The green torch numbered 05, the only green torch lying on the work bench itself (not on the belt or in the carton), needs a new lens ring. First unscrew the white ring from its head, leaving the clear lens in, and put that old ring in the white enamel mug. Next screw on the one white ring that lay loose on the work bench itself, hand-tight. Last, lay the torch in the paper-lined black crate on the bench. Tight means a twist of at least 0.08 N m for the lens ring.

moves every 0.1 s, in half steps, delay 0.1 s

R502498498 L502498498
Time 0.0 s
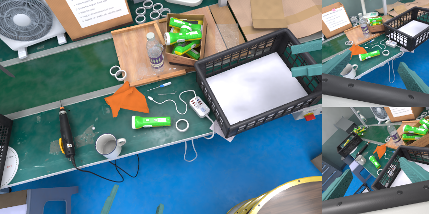C564 R574657352409539516531537587110e643571277 L466662264513549586586539465110e521591157

R480508496502498498500 L500494510499506504500
R448522493505494495500 L499486526498516510497
R422532490506492493500 L498480540495524513500
R412536490508492491500 L496476546495528513495
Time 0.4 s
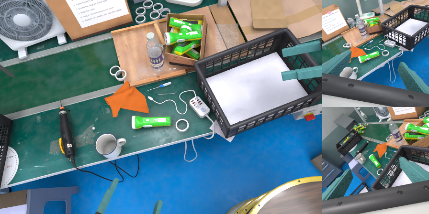C564 R564662352410542513529534589110e639572281 L465659269519552583579543456110e516589162

R406540488508490490500 L496476546495528513500
R406540488508490490500 L496478546497528516500
R406538488508490490500 L498478547497528516500
R406538488508490491500 L499476545495528515497
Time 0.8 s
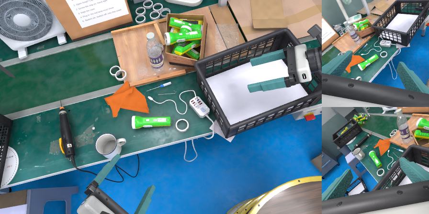C564 R542671350413548509524526594110e630576288 L464654280531558576561549438105e505588172

R408538491508492491500 L497476544495528515500
R408540489508492490500 L496476546497528516500
R408540489510490490500 L496476546497528516500
R408538489510490492500 L496476546495528515496
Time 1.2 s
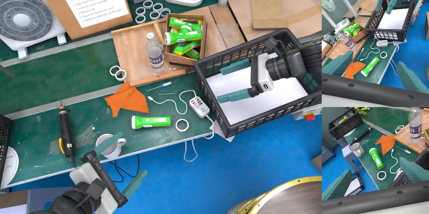C564 R520681348416554505518518597110e618582296 L463649291539564566540552425102e496588183

R408538491508492491500 L497476544495528515500
R408538491508492491500 L497478544495528515500
R408538489508490491500 L495478544495526515500
R410540489508490490500 L494476546495526515496
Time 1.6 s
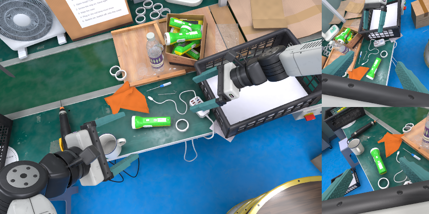C564 R499690346420560502511512599110e603590301 L461645301544572554517552416098e488590197

R412546492510492490500 L494476546497528516500
R414550492510492492488 L495476544497528514500
R420558491508492491500 L497476544495528515500
R426566492508492491476 L496478546495528515497
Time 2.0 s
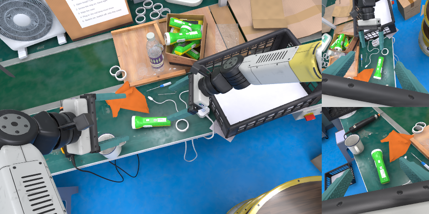C564 R479702344425566501505505600105e585601302 L459640312546579541492550414094e481594213

R444572496506492493500 L495478544495528515500
R462576496505494497494 L493478541495526515500
R478566499504498499500 L496478538497524514500
R486550499502498498500 L497482532498520512500
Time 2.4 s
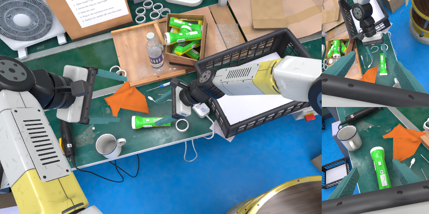C564 R469718344428569499500501600080e574615304 L458635322545585529469545416091e477599232

R492530498 L498488520498514508500
R500512498
L504498499
hold
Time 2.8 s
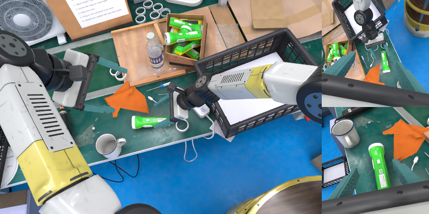C564 R468723344428569499499501600080e572618305 L457634324543587525463543418091e477600239

hold
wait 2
R505496497 L505496497
hold
L505498497
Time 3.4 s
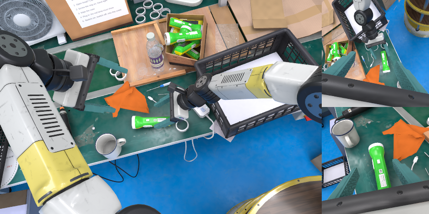C564 R468722344428569499499501600080e572618305 L457633325543586525463543418091e477600239

hold
hold
R502518502 L505498497520540512500
R499538506 L505498497540578523500
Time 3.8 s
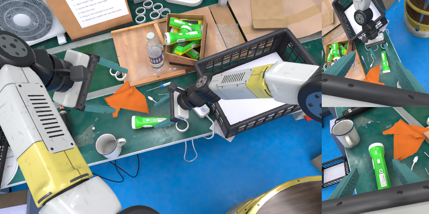C564 R468724344428569499499500600080e572619306 L457633324543587525451546426091e477601238

R498550508e481546510 L502500498544590526500
R499552506502500500494e481548510 L503498497545592528500
R495550503e487550512 L504498499546592526500
R496546501500500500490e489548512 L503498497546590526500
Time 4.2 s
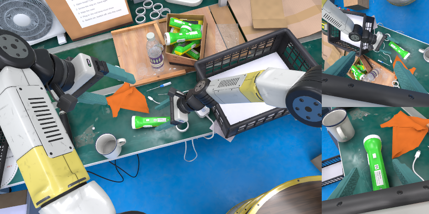C564 R467736346428569499499500600080e569629308 L457633324543587525411546495091e473606238

R496540499 L504498499546590526500
R498530498500500500460 L503498497546592526500
R500514498500500500460 L504498499545592528500
R500502498502500500460 L504498499545590528500
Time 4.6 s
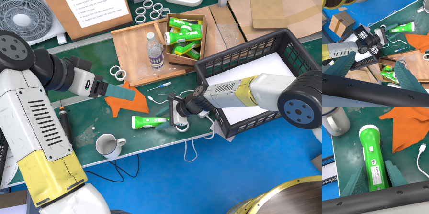C564 R466743346428570499499500600039e568635309 L457634325543587525428517567091e471610239

R500498498502500500490 L505498497546592526500
R502498498500500502490 L503500497546592526500
R502498498500500502490 L502498498548590526500e496510507
R502498498500500500500 L505498497546592526500e501502504
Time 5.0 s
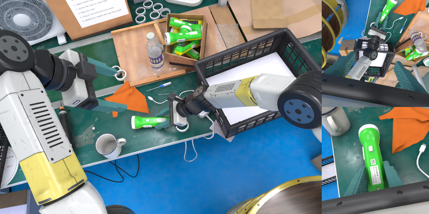C564 R466743346428569499499500600038e568635310 L457634324543587525490477597091e469614240

L505498497546592526500e503498507
L502498498544584526500e501502506
L502496498527552516500
hold
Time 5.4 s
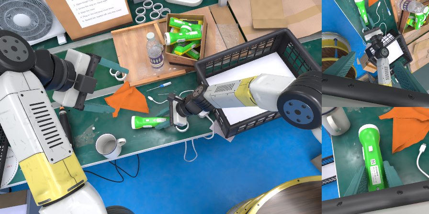C564 R466743346428570499499500600038e568635309 L457633324543587525548454575091e469614240

hold
hold
R504472499 L523498505503506503500
R508444500501500504500 L546498514507516506500
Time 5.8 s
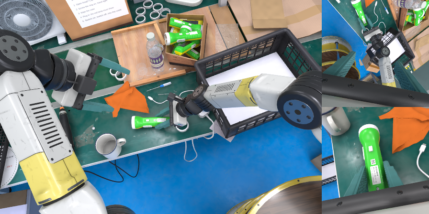C564 R466741346428570499499500600038e569633309 L459634325543587525550454573091e469614239

R520422502501498513500 L559496519511520506500
R534414505504496521500 L567498520513522507500
R547406510504494529500 L571498523513524507500
R555404512505494534500e610478550 L571496523513526507500
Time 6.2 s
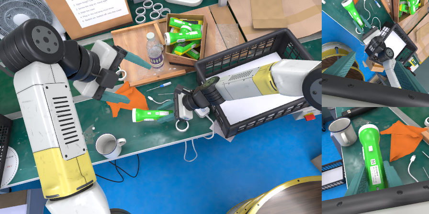C564 R472723347419559499497497600038e586623317 L473633330543587525564451559091e468614238

R567412514505494534500e608484541 L569496523513526507500
R577420514505492534500 L569498523513524507500
R586426518505492536500 L568496525513524505500
R590432517505492536500 L569496523513524505500
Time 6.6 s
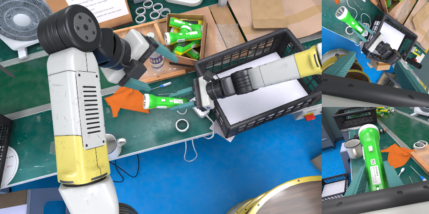C564 R489705351407537498494491599038e610620324 L488633336543587525577450540091e469614241

R592438518505492534500 L569498523513524507500
R594440518505492534500 L569498523513524507500
R596444518505494534500 L569498523513526507500
R598444519505494534500 L571498523513526507500
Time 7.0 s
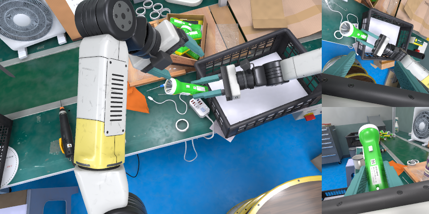C564 R509692356401513495493485599038e630620327 L503633341543587525585452520091e470615246

R599442517505492534500 L570500525513524507500
R599444517505492534500 L568506525513524507493
R594446518503492533500 L568514527513524507500
R586450516504494529500 L566522528511522506487
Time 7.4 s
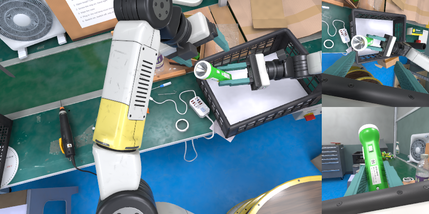C564 R530679360401489490492479597038e646624327 L518635347543587525590456498091e472616254

R573460513505494526500 L554526526509518504500
R556470508502496519500 L543528519509514504484
R530482502502498511500 L532526515505510503500
L524518511504508501500
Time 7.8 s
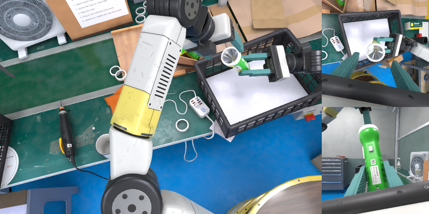C564 R542673362404476487493476597038e652627326 L527640352543587525590459486075e473618258

L513508505
hold
hold
hold
hold
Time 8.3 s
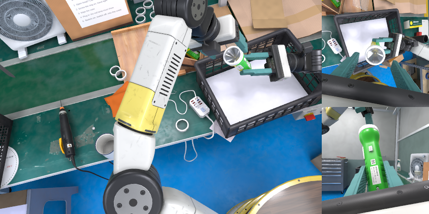C564 R542673362404475487493475597038e653628326 L530642354544586525590459483075e474619261

hold
hold
L498498498
R498500498
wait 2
R502496498
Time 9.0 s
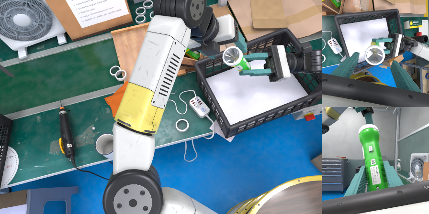C564 R542673362404475487493475597038e653628327 L529642354544586525590459484075e474619260

L506510499502500500496
L517530506
L520542510500500500493
L520540510
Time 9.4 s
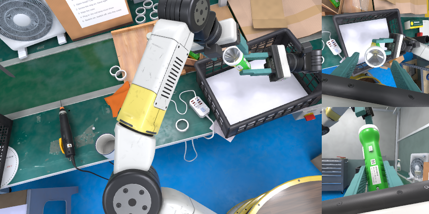C564 R542673362404475487493475597038e653628326 L532648355543586525590460483074e473622261

L513526505
L508510500
hold
hold
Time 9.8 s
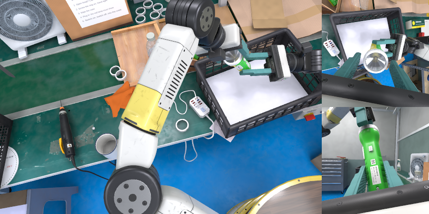C564 R542673362404475487493475597038e653628326 L534652356543586525590460483068e473623262

L500498498500500500479
hold
hold
hold
hold
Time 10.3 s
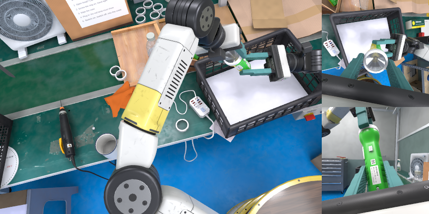C564 R542673362404475487493475597038e653628326 L534652356544586525590460483054e473623262

hold
L500498498500500500492
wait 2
L502498498482462490500
R500498498500498502500 L502498498463426480500
R501498496 L501498496458414477500
L500498498456412474500
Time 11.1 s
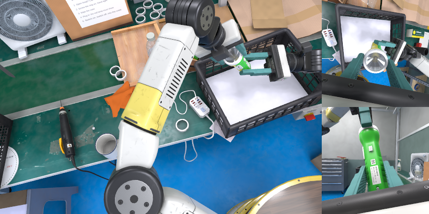C564 R542673362404475486492476597038e652628327 L534652356543587525584451524054e474617259

L500498498456412474500
L500498498458414477500
L500498498458414477500
L500498498456412474500
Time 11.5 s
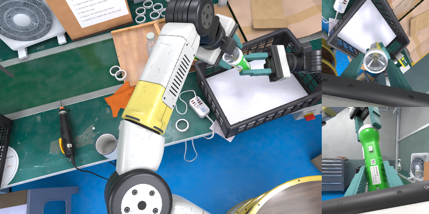C564 R542673362404475486493475597038e652628327 L534652356544586525537457583054e478607256

L498498498456412474500
L499498496456414476500
L501498496456414476500
L501498496456414476500
